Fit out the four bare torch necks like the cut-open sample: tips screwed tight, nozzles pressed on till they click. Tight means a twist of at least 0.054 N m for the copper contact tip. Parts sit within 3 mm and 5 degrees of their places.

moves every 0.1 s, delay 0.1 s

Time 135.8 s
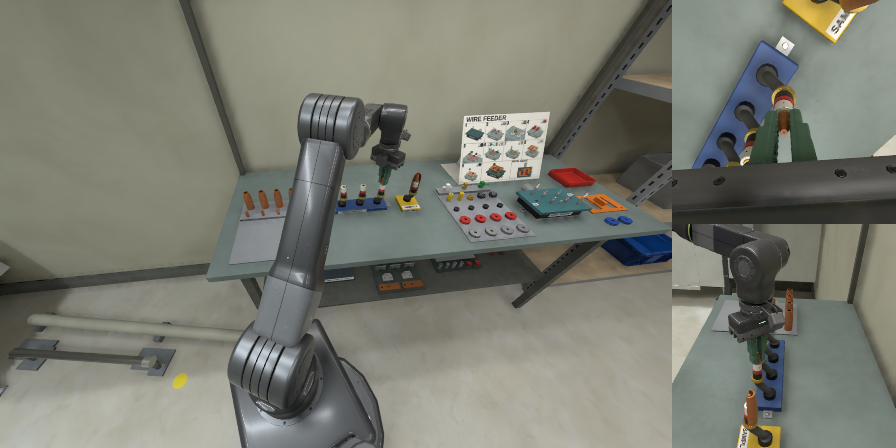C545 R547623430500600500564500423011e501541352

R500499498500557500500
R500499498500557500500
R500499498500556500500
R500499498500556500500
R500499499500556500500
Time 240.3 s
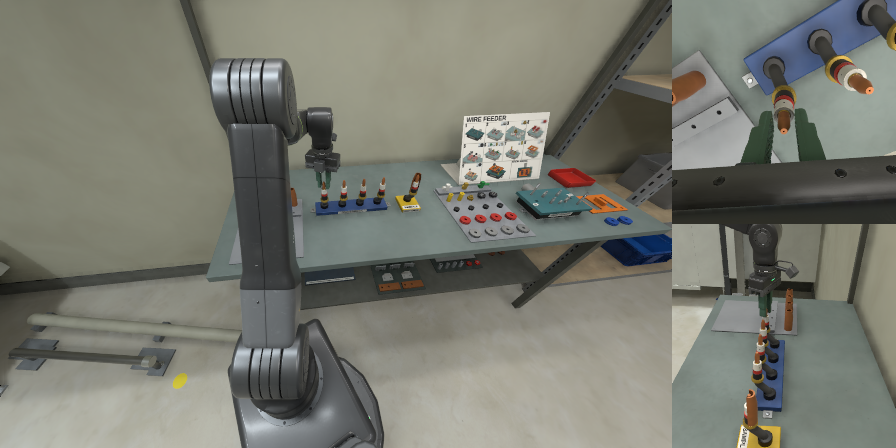C545 R491623423500600500598500482020e475527340

hold
hold
hold
R500499499500500500480
hold
hold
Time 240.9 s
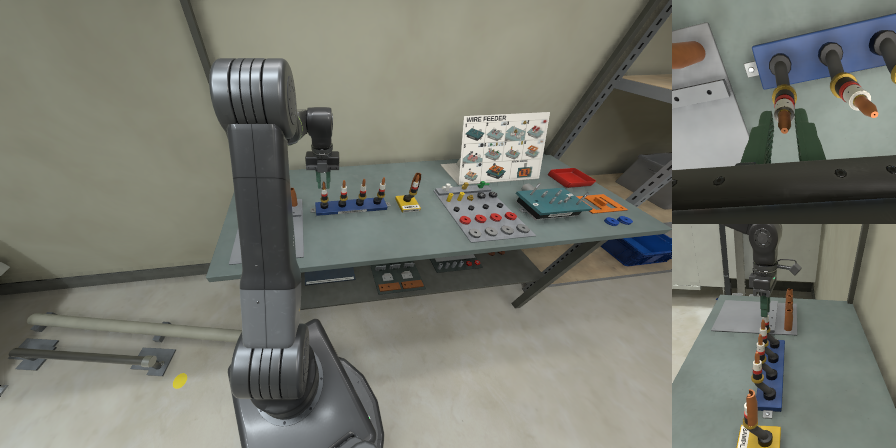C545 R491623423500600500600500501020e475527340

hold
hold
hold
R499499498500513500500
R499499498500535500500
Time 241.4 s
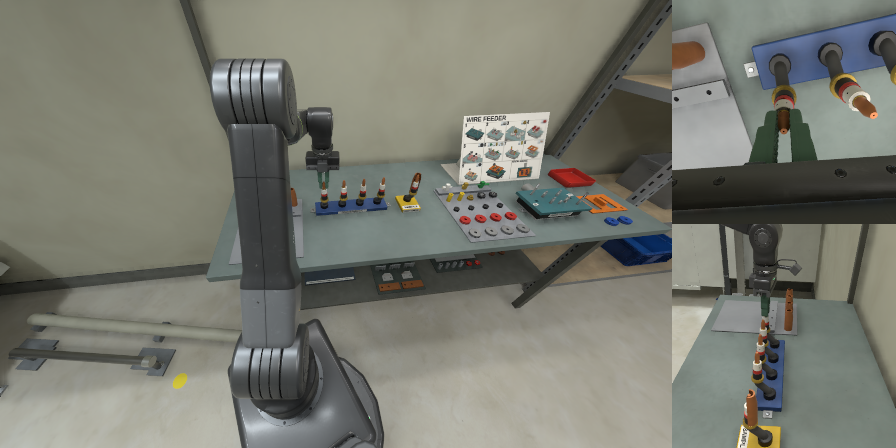C545 R491623423500600500600500499011e475527340

R499499498500550500500
R500499498500556500500
R500499498500557499500
R500499498500556499500
R500499498500556500500
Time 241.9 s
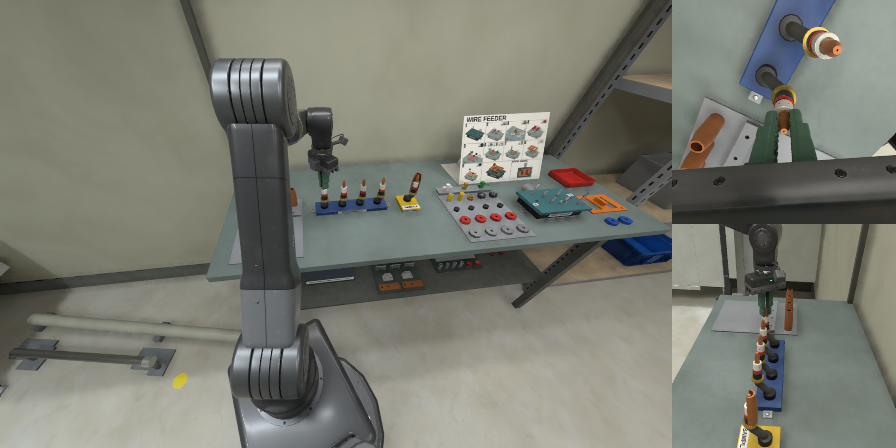C545 R491623423500600500558500419011e475527339

R499499498500556500500
R500499498500556500500
R500499498500557500500
R500499498500557500500
R500499498500557500500
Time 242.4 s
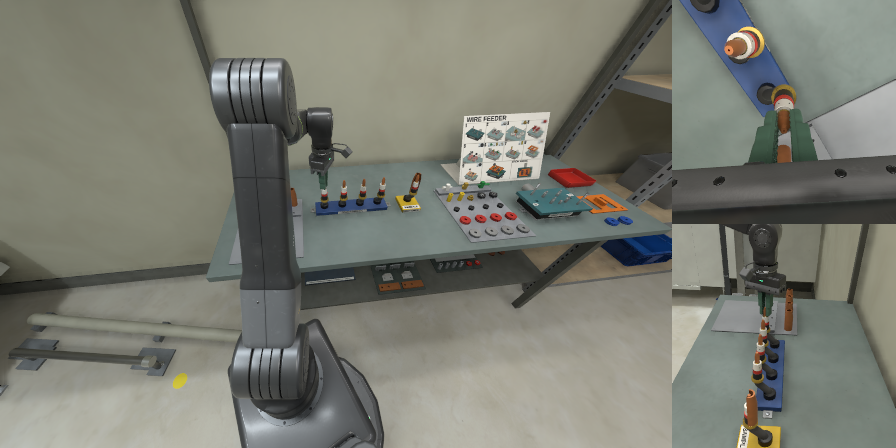C545 R491623423500600500460500408011e475527339

R500499498500557500500
R500499498500557500500
R499499498500544500500
R499499499500522500500
hold
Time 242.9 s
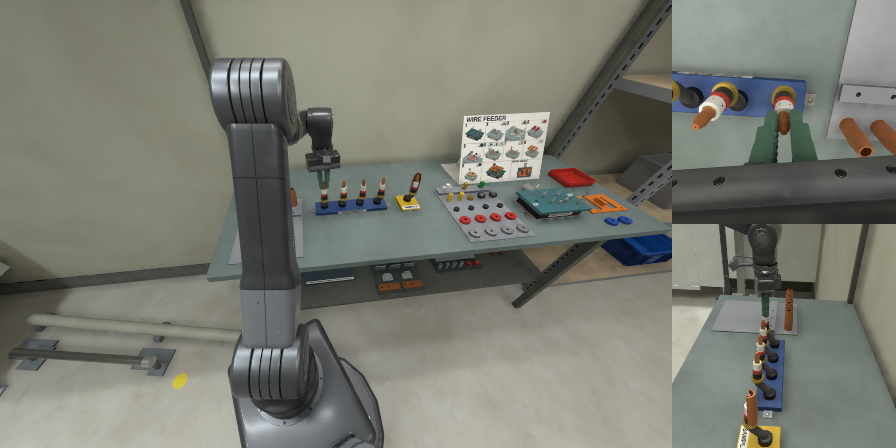C545 R491623423500600500403500475011e475527339

hold
R499499499500500500531
hold
hold
hold
R500499498
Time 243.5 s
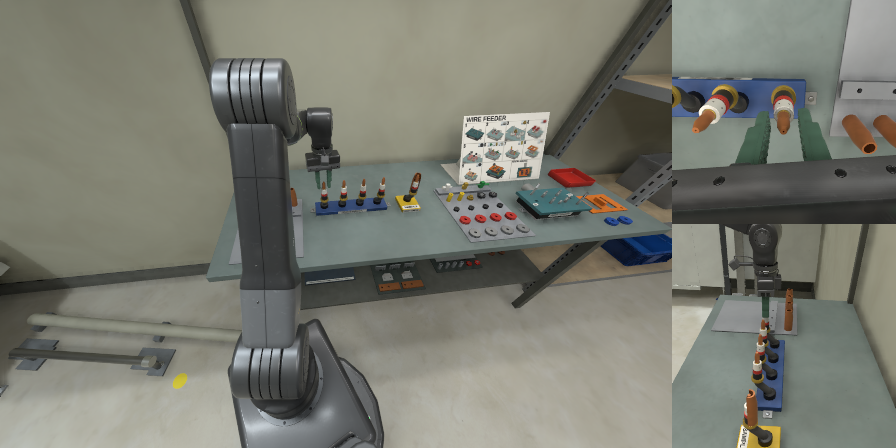C545 R491623423500600500403500477037e474527340

hold
R500498498
R500492498
R500486499500499500500
R499478499500491500500
R496474500500483500500
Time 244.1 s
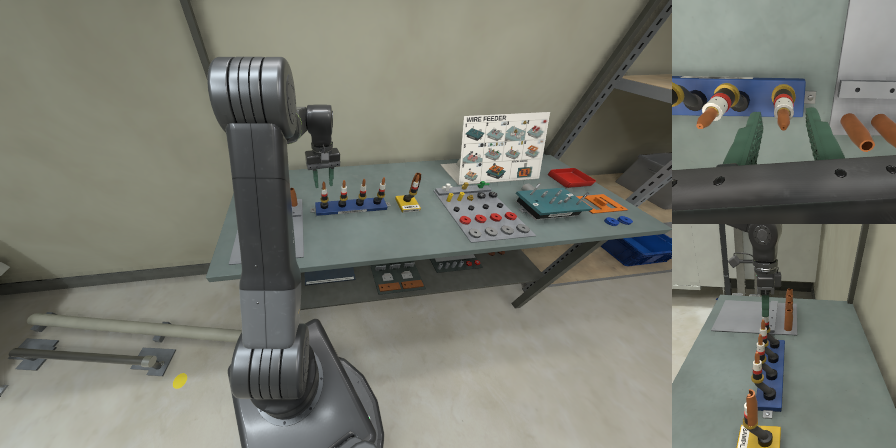C545 R491621422500600500403500476042e475526339

R491475502500477500500
R486480505500471500500
R479489508500460500500
R474498510500449500500
R472507511500444500500
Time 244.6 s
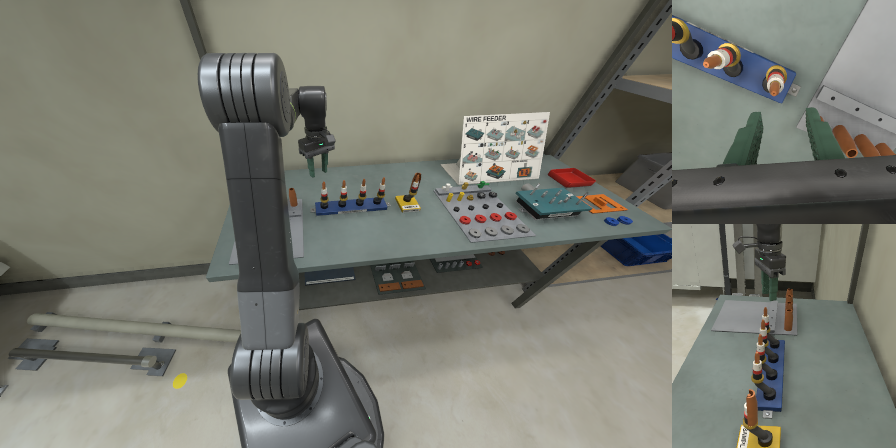C544 R485610425500600500426500433042e472525337

R471513511500443500500
R472517511501443500500
R473519510500443501500
R475521509500443501500
R476522509500443500500
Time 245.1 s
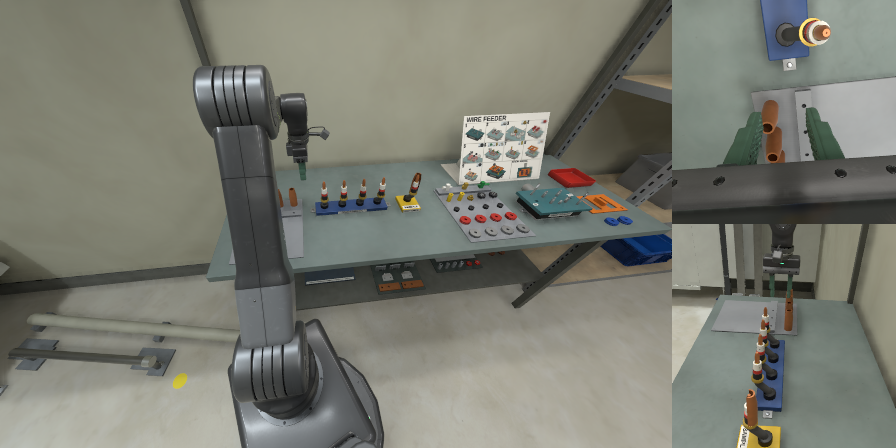C545 R471617432500600500521500402042e466530344

R477522508501443500500
R479522507500444500500
R484520506500452500500
R488517504500460500500
R493512502500467501500
